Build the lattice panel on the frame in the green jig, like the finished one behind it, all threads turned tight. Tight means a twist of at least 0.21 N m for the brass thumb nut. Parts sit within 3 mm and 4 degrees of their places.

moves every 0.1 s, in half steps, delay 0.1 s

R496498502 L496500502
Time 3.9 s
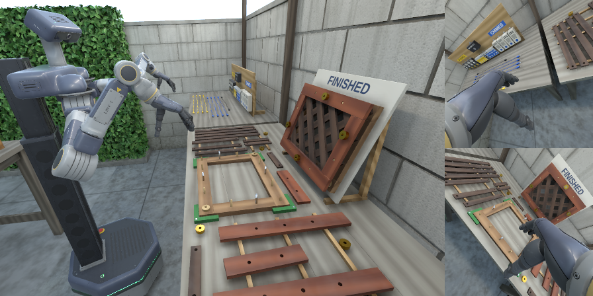C526 R454568433500600500588500548096t515488623i521606624m504606625r487607622l472604602e392573388 L402568626500600500412500452096t515512623i521394624m504394625r487393622l472396602e389540546

hold
Li501500500r500511501l500502501
Li502500500m501500500r500542494l502524507
Lm502500500r502564467l506554496
Li502500500r503552448l507561468
Lr502525456l504538454
Ll502512463
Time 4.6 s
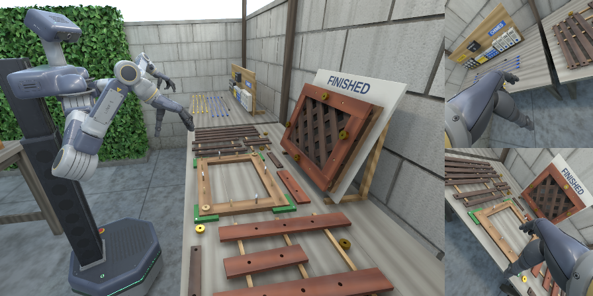C526 R454568433500600500588500548096t515488623i521606624m504606625r487607622l472604602e392573388 L402568626500600500412500452096t515512623i523395624m506394625r489457592l477449598e389540546

Lr500500495l500500483
Lr500499495l501500494
Ll500500498
Ri501500500r500489501l500498501
Ri502500500m501500500r500458494l502476507
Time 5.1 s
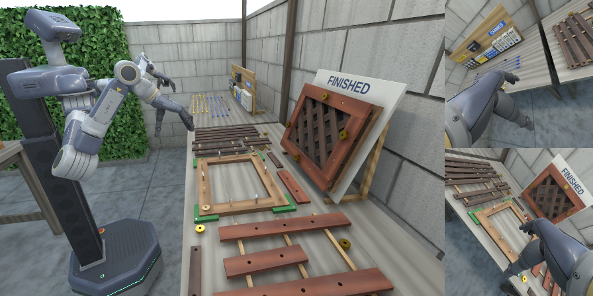C526 R454568433500600500588500548096t515488623i521606624m504606625r487607622l472604602e392573388 L402568626500600500412500452096t515512623i524395624m506394625r490460567l479461560e389540546

Rm502500500r502436467l506446496
Rm502500500r503448447l507439468
Ri501500500r502476456l504462454
Rl502488463
Rl500500483
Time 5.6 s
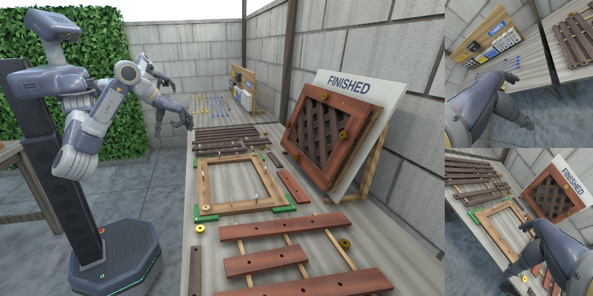C526 R454568433500600500588500548096t515488623i523605624m506606625r490539575l478539577e392573388 L402568626500600500412500452096t515512623i524395624m506394625r490460566l478461560e389540546

Rr500501495l501500494
R498494501r500501496 L498494501
R498480501e500482500 L498482501e500482500
R496464500e500466500 L496466500e500466500
R496454500e503456501 L496454500e500458500
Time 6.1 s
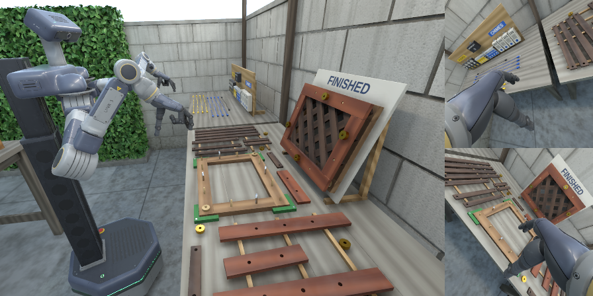C526 R455566433500600500588500548096t515488623i524605624m506606625r490540567l479539560e392571387 L402567626500600500412500452096t515512623i524395624m506394625r490460566l478461560e389538546

R496446502e506450499 L496446500e499454503
R496450502e504454500 L496452502e499456503
R496458502e501460502 L497460503e501462502
R498458501e501460502 L498460501e500460500
R498456501e500458500 L498458501e500458500
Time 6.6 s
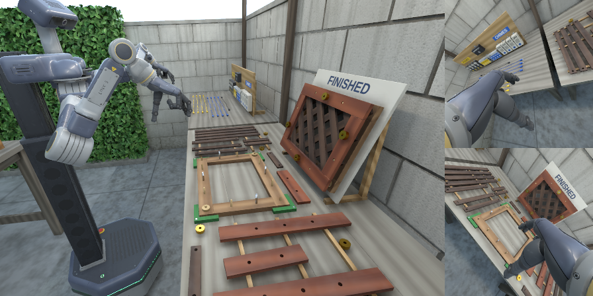C526 R454553433500600500588500548096t515488623i524605624m506606625r490540567l479539559e392559387 L402554626500600500412500452096t515512623i524395624m506394625r490460566l478461560e389526546

R496464502e498464501 L496464502e500462500
R496480502e496478502 L496480502e501474497
hold
hold
hold
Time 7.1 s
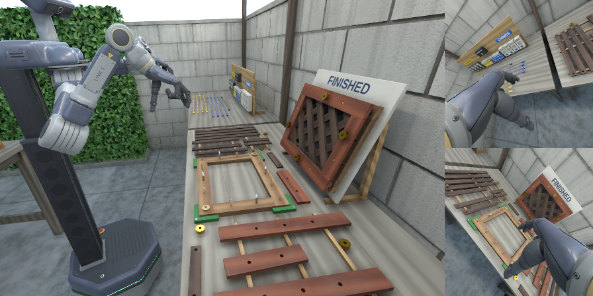C526 R454546433500600500588500548096t515488623i524605624m506606625r490540567l479539559e391551388 L402546626500600500412500452096t515512623i524395624m506394625r490460566l478461560e389518546

hold
R496496500
hold
L497494503501500497500
L499490507502498495500e501506506
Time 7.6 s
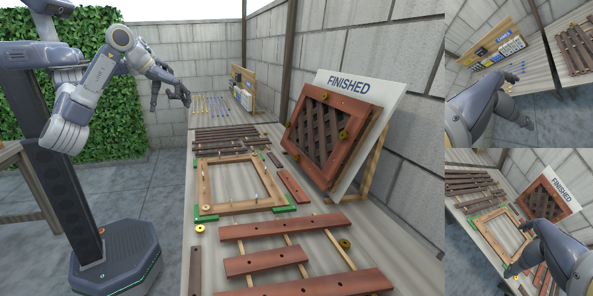C526 R454546433500600500588500548096t515488623i524605624m506606625r490540567l479539559e391551388 L402547626500600500412500452096t515512623i524395624m506394625r490460566l478461560e389518546

L498484512503496492500e501512508
L497476514507494491500e501518513
L499468518510492487500e501520513
L502462521511492485500e502526514
L502456521514494481500e500530522
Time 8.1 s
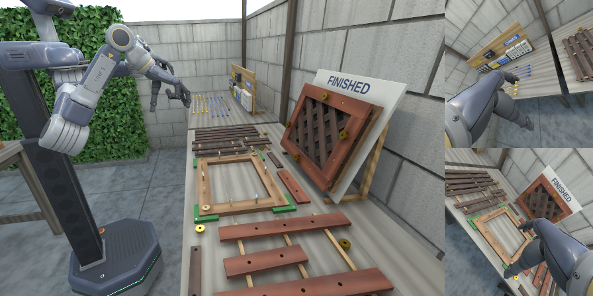C526 R454546433500600500588500548096t515488623i524605624m506606625r490540567l479539559e392551387 L403541630508600506415509449096t515512623i524395624m506394625r490460566l478461560e389521548

L500448522515494479500e500532522
L502440521518494477500e496536528
L502430519523496477500e495540535
L499426513526500478500e492542538
L496424510529502481500e488546549
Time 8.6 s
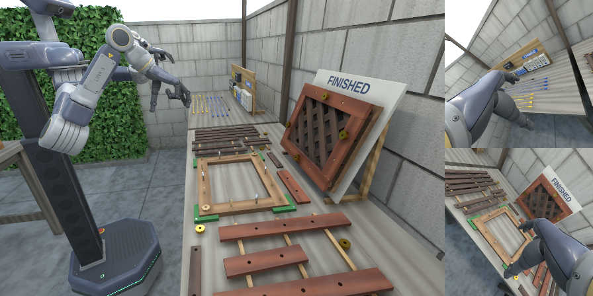C526 R454546433500600500588500548096t515488623i524605624m506606625r490540567l479539559e392551387 L405525636526594523422534448096t515512623i524395624m506394625r490460566l478461560e389530555

L492424508532502484500e482548555
L488430503535502490500e476550560
L485434500539504494500e469546565
L484446498539506501500e460548574
L487460495540506507500e451546575
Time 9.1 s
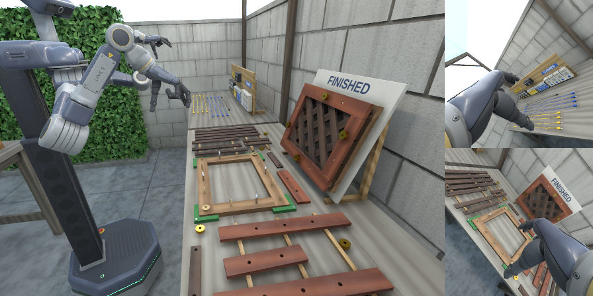C526 R454546433500600500588500548096t515488623i524605624m506606625r490540567l479539559e391551388 L404504638537578550426558465096t515512623i524395624m506394625r490460566l478461560e383543571

L492476492539506514500e445546571
L499492487536508519500e438544570
L506512482534512523500e430544565
L510534478528516525500e423544559
L513556475521520530500e418542552
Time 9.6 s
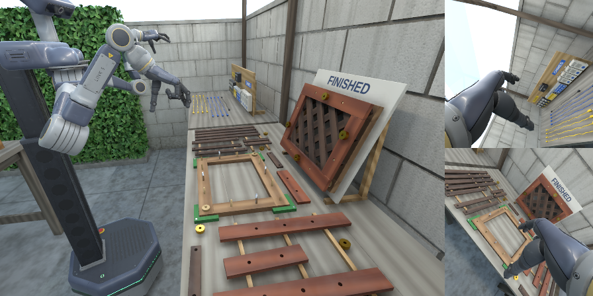C526 R454546433500600500588500548096t515488623i524605624m506606625r490540567l479539559e392551388 L404499635532561573416553492096t515512623i524395624m506394625r490460566l478461560e367555591

L515576474516522532500e415540545
L512594471510522535500e413540537
L506612469502524536500e412536529
L500622463496524536500e413534520
L491630458490524537500e414530513
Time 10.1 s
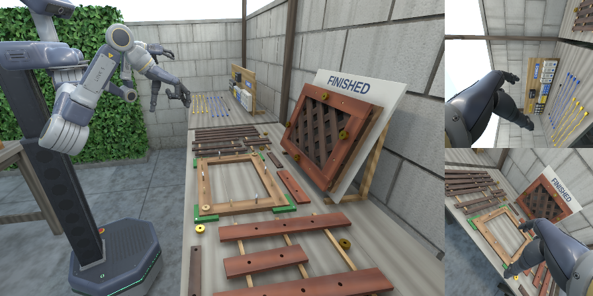C526 R454546433500600500588500548096t515488623i524605624m506606625r490540567l479539559e392551387 L408522627528560575404523517096t515512623i524395624m506394625r490460566l478461560e343566603

L482632453484524535500e417530505
L474632448479524533500e420528497
L466626441476524530500e425526493
L459618435473522529500e432524488
L455608430470520526500e438520483
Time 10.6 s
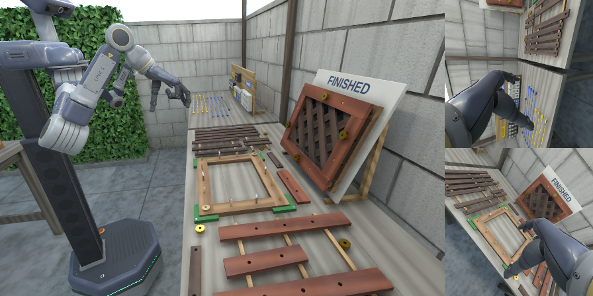C526 R454546433500600500588500548096t515488623i524605624m506606625r490540567l479539559e392551388 L402560613521578559407496537096t515512623i524395624m506394625r490460566l478461560e320575603

L454596426469518524500e444518480
L453582424468516522500e452516479
L455568426468516518500e456516479
L458556427469514515500e461514480
L460544432471512514500e467512479
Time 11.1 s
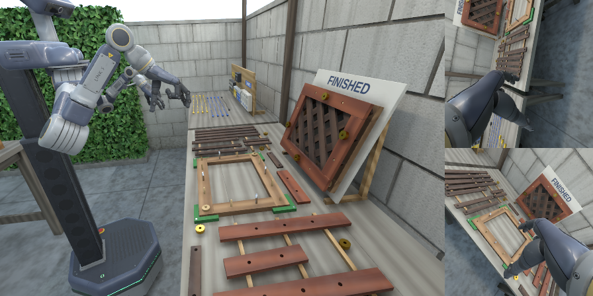C526 R454546433500600500588500548096t515488623i524605624m506606625r490540567l479539559e392551388 L390586591510594531417491555096t515512623i524395624m506394625r490460566l478461560e304580597

L465534437474512511500e472510479
L469526443475510508500e477510482
L473520451479508507500e483508485
L478514459483506507500e486506488
L482508468487504505500e492504491
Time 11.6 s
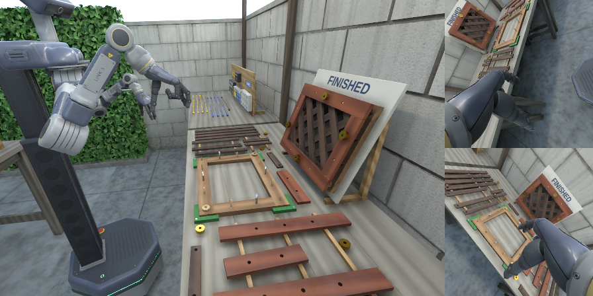C526 R454546433500600500588500548096t515488623i524605624m506606625r490540567l479539559e392551388 L381595573502600507424497565096t515512623i524395624m506394625r490460566l478461560e297584592

L487504479490502502500e492502492
L493502488
hold
L498500501500502500500
hold
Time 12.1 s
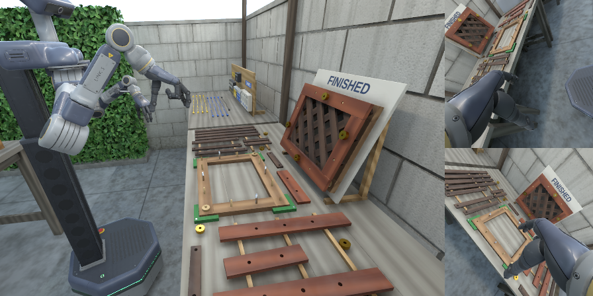C526 R454546433500600500588500548096t515488623i524605624m506606625r490540567l479539559e392551388 L378597568500600500425500566096t515512623i524395624m506394625r490460566l478461560e295584589

L498498501500500500500
hold
B505499494
B513498483
B523497470
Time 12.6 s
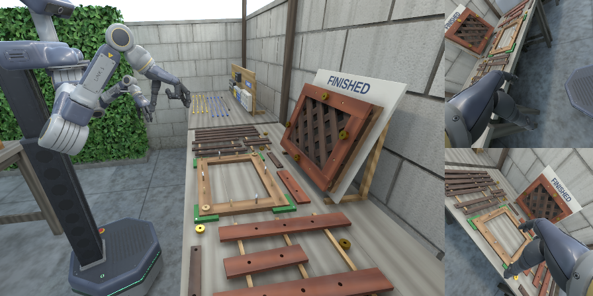C526 R454545432500600500588500547096t515488623i524605624m506606625r490540567l479539559e392551387 L379597567500600500426500567096t515512623i524395624m506394625r490460566l478461560e296584590

B531496459
B539494449
L503502501 B545492441
B550491434
B553490429
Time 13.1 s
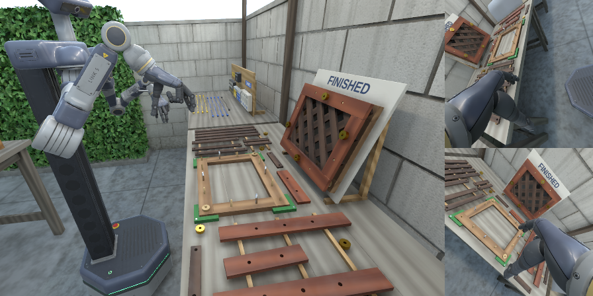C526 R460545417500600500595500532096t515488623i524605624m506606625r490540567l479539559e391551383 L409597563500600500438500579096t515512623i524395624m506394625r490460566l478461560e331584599

B556489426
B557489425
B556490426
B553490429
B549491434
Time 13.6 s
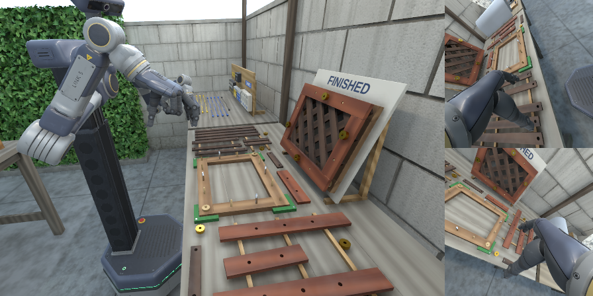C526 R465546388500600500600500504096t515488623i524605624m506606625r490540567l479539559e389551375 L457597542500600500463500593096t515512623i524395624m506394625r490460566l478461560e392584599

B544492440
B538494449
B531495459
B523497470
B514498482
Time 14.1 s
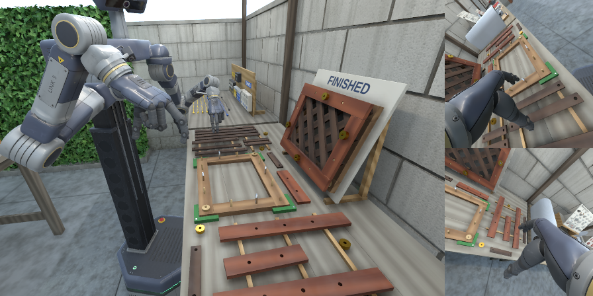C526 R463546365500600500598500482096t515488623i524605624m506606625r490540567l479539559e385551369 L488597518500600500484500599096t515512623i524395624m506394625r490460566l478461560e436584587

B505499493
hold
hold
hold
hold
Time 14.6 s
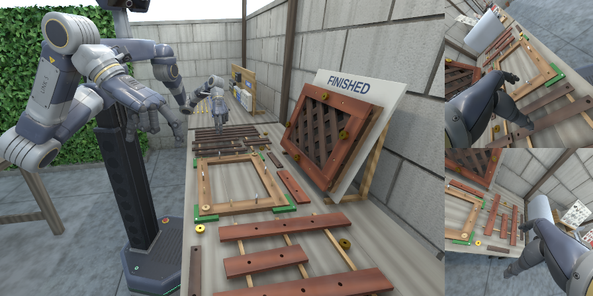C526 R461545362500600500598500479096t515488623i524605624m506606625r490540567l479539559e384551369 L491596514500600500487500599096t515512623i524395624m506394625r490460566l478461560e443584585

hold
hold
hold
R496500502t500501500i500499500m500499500 L496502502t500499500i500501500m500501500
R502512499500498500500t500509501i500488501m500491500 L500514500t500491501i500512501m500509500
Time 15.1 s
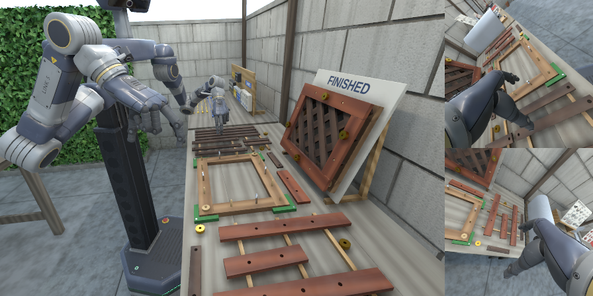C526 R462546362500600500598500479096t515488623i524605624m506606625r490540567l479539559e384551368 L492597514500600500487500599096t515512623i524395624m506394625r490460566l478461560e443584585

R508530492500496500500t500512501i500485501m500488500 L506532498t500489501i500515501m500512500
R515558485500492500500t500514501i500487500m500488500 L509556496500502500500t500485501i500513500m500512500
R519582479500488500500t500511500i500489500m500488500 L511572495t500488500i500511500m500512500
R522596475499486498500t500511500i500488500m500488500e500558530 L508562494t500487500i500512500m500512500
R525604472499488498500t500513500i500487500m500488500e501554532 L506540498t500487500i500513500m500512500
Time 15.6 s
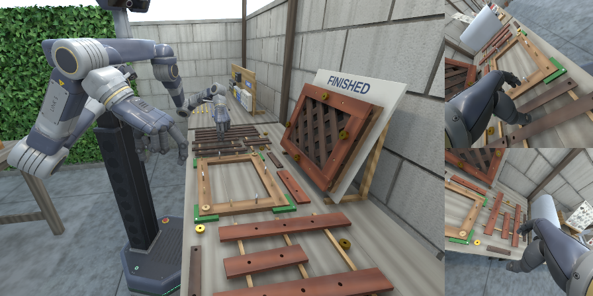C526 R465558358499600501599501485072t515503624i524588625m506592625r490540567l479539559e385560372 L494609513500600500488500599071t515496624i524412625m506408625r490460566l478461560e438588581

R525606472499488498500t500513500i500490500m500488500e507550532 L500520500t500488500i500506500m500512500
R525606472497486499500i500495500m500495500e513546529 Lt500496500i500505500m500505500
R527606471497486499500t500503500i500498500m500495500e515538524 L499500503500502500500t500498500i500503500m500505500
R527604471500486500500t500498500m500499500 Lt500498500m500503500
R524596475500486500500t500505499i500496499m500495499r500500498l500500499 Lt500492499i499504499m500505499r500500499l501500499
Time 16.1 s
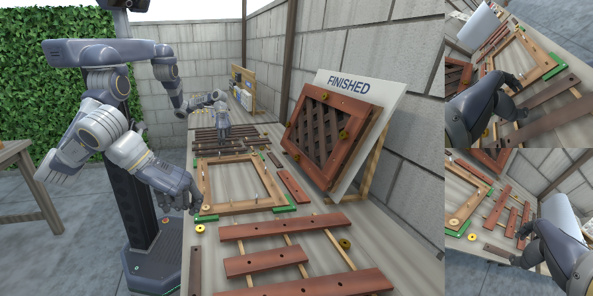C526 R472588350500600500600500498043t515518624i524575625m506578625r490540567l479539559e387573380 L494614512500600500489500599045t515484624i524424625m506422625r490460566l478461560e436589580

R519588479499488498500t500502500i500499500m500498500r500500499l500501500 L498498501t500498500i500501500m500502500l501500500
R513574486497492499500t500508499i500497500m500496499r500500499 Lt500492499i500504500m500504499l500500499
R506562493t500499500i500502500m500500501l500500501 Lt500502500i500498500m501499500l500500501
R502548499m500501500e502510510 Ll500500501
R501534502499500498500i500502500 Ll501500500
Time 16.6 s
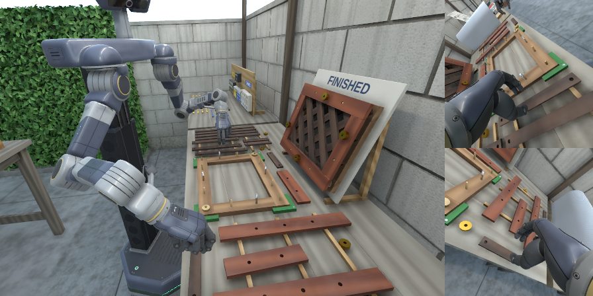C526 R477612344500600500600500507035t515523624i524572625m506573625r490540566l479540559e392579384 L494614512500600500489500599034t515477624i524428625m506428625r490460566l478461559e436589580

R498516501
hold
R498498501 Lr500500501
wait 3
L497498503
R497496503
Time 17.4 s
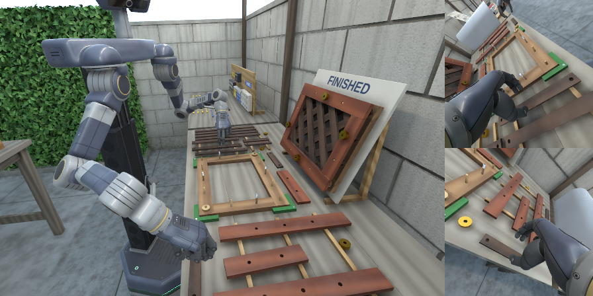C526 R478617344500600500600500507040t515519624i524574625m506575625r490540566l478539560e392580385 L494614512500600500489500599040t515481624i523425625m507426625r490460566l479461559e436589580

hold
hold
hold
R498518501 L499520503
R496540502 L497540503
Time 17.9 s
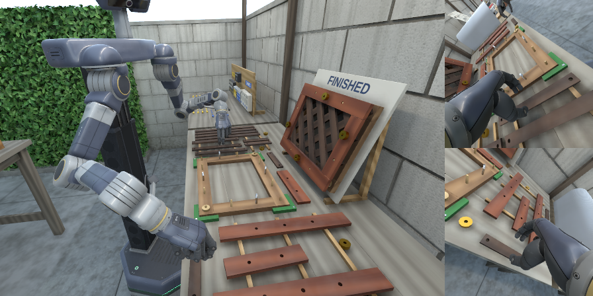C526 R478617344501600500600499507040t515519624i524574625m506575625r490540566l478539560e392580385 L494615512500600500489500599040t515481624i523425625m507426625r490460566l479461559e436589580

R497552503500498500500 L497552503
R499554503 L500556504
R499546503 L499546503
R499532503 L498532501
R498514501 L497516503
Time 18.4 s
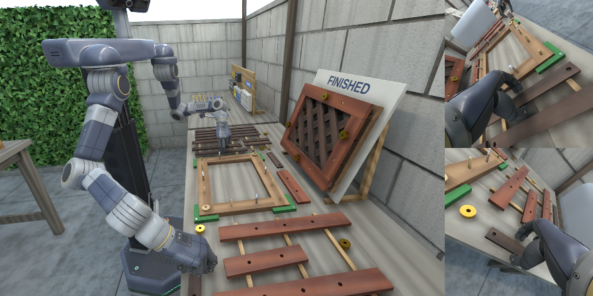C526 R477631345500600500600500508040t515519624i524574625m506575625r490540566l478539560e393584389 L494628513500600500489500599040t515481624i523425625m507426625r490460566l479461559e430591577

L497504503499498498500
hold
L500498500500500500500
hold
Rt500500501
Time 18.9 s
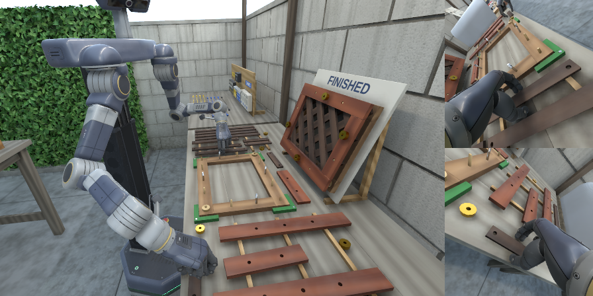C526 R477631345500600500600500508040t515519624i524574625m506575625r490540566l478539560e394584390 L494629513500600500488500599040t515481624i523425625m507426625r490460566l479461559e429591577

Rt500504500i500497500m500496500 Lt500497500i500503500m500503500
Rt500505500i500496500 Lt500496500m500504500
Rt500505500i500496500m500496500 Lt500496500i500503500m500504500
Ri500496500m500496500 Lt500497500i500503500m500504500
R498502501500500500500t500505500i500496500m500496500 Lt500497500i500503500m500504500
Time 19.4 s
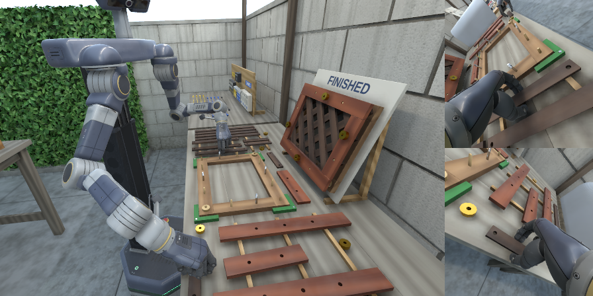C526 R477631345500600500600500508034t515521624i524570625m506571625r490540566l478539560e394584389 L494629513500600500488500599033t515477624i523428625m507430625r490460566l479461559e429591577

Rt500505500i500496500m500496500 L498500501t500497500i500503500m500504500
Rt500505500i500496500m500496500 Lt500497500i500503500m500504500
Rt500506499i500496500m500496500 Lt500502500i500503500m500499500
Rt500502499i500496500m500495500 Li500503500
Rt500506499i500499500m500499500 Li500503500
Rt500510498i500498499m500498499r500500499l501500498 Lt500495500i500499500m499503500r500499499
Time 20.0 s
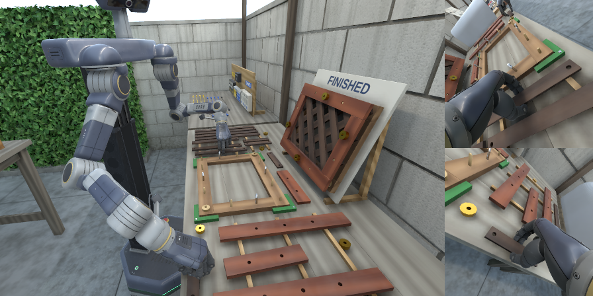C526 R477631345500600500600500508027t515522625i524565625m506565625r490540566l478539560e394584389 L494629513500600500488500599029t515477624i523433625m507432625r490460566l479461559e429591577

Rt501516497i499497499m500498498r500500497 Lt500490499i500501500m499505499r500499498l500499498
R499502503m500496498l501500497 Lt501487497i500503499m499506498r500500497l500500497
Ri499495499m500495498r500500497 Lt501490498i499505499m500506498r500500497
Rt501513497r500500497l501500497 Lt501490498i499507498m500507498r500500497l501500497
Lr500500497
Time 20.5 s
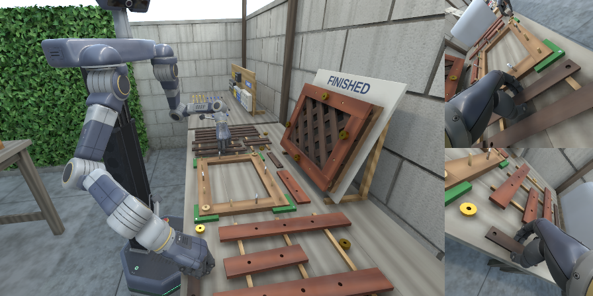C526 R477631345500600500600500508026t515525624i523565625m506565625r490540563l479539557e394584389 L494629513500600500488500599026t515474624i524433625m506433625r490460563l479461557e429591577

Rr500500497l500500498 Lr500500497l501499498
Rr500501497l500500498 L498496501i500505499r500500497l500500498
L498486501
Rr500501498l500501498 L498472501t500488497r500499497l500500498
L500448500
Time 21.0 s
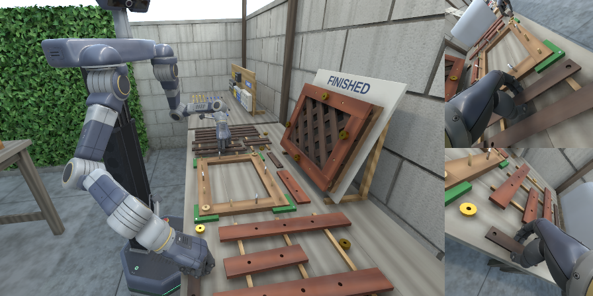C526 R477631345500600500600500508026t515525624i523565625m506565625r490541559l479539553e394584389 L494628513500600500488500599026t515475624i524434625m506434625r490460559l479460554e429591577

L502430495500504500500
Rr500501499l500501499 L512426477500514500500r500499499l500499499e576482515
L524434455500526500500e614466519
L539458429498540501500e641450505
Rr499501499l500501499 L549484412498548501500r499499499l500499499e648446474
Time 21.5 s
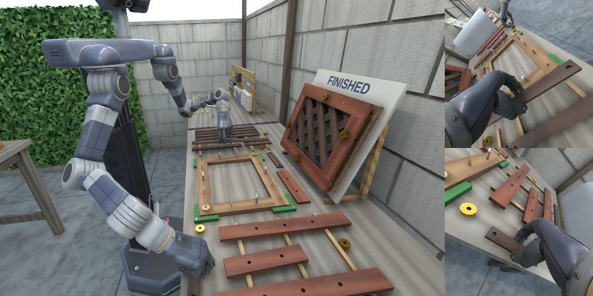C526 R477631345500600500600500508026t515525624i523565625m506565625r490542557l478541552e394584389 L497611508500600500499500600025t515475624i524434625m506434625r490459557l478459552e446587581

L554496401500554500500e644446441
L557500393497560499500e637442414
L554502397497558499500
L547504411497550499500
L531512439497534497500
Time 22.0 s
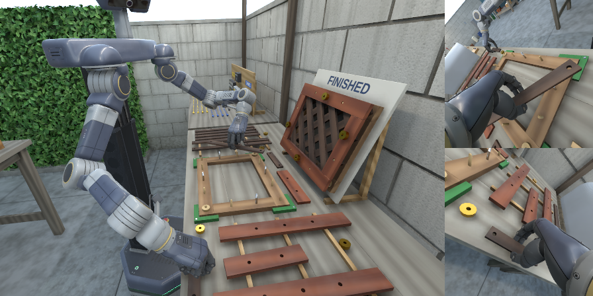C526 R477631345500600500600500508026t515525624i523565625m506565625r490542556l478542551e394584390 L512609481499600500549501587025t515475624i524434625m506434625r490458556l478458551e485571563

L513522470497516497500
L505522491499506498500
hold
L499504503
hold
